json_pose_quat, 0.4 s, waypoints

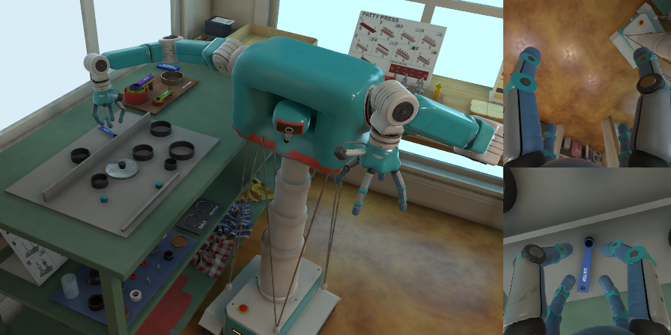R 235 -641 72, 1 20 -98, 67 -73 -14, 49, tips 0 -32 123, 30 0 124, 0 31 123, -31 0 123. L 422 370 367, 1 0 -100, 1 -100 0, 126, tips 0 73 123, 73 0 123, 0 -73 123, -73 0 123. Base. Camera 1253 564 987, -70 -41 -58, -55 83 7
{"right": {"position": [0.235, -0.641, 0.072], "rotation": [0.091, -0.930, -0.355, -0.038], "gripper": 0.049, "thumb": [0.000, -0.032, 0.123], "index": [0.030, 0.000, 0.124], "middle": [0.000, 0.031, 0.123], "ring": [-0.031, 0.000, 0.123]}, "left": {"position": [0.422, 0.370, 0.367], "rotation": [0.001, -1.000, -0.004, -0.003], "gripper": 0.126, "thumb": [0.000, 0.073, 0.123], "index": [0.073, 0.000, 0.123], "middle": [0.000, -0.073, 0.123], "ring": [-0.073, 0.000, 0.123]}, "base": [0.000, 0.000, 0.000]}

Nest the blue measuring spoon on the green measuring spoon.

{"right": {"position": [0.233, -0.652, 0.072], "rotation": [0.040, -0.951, -0.307, -0.019], "gripper": 0.050, "index": [0.032, 0.000, 0.123]}}
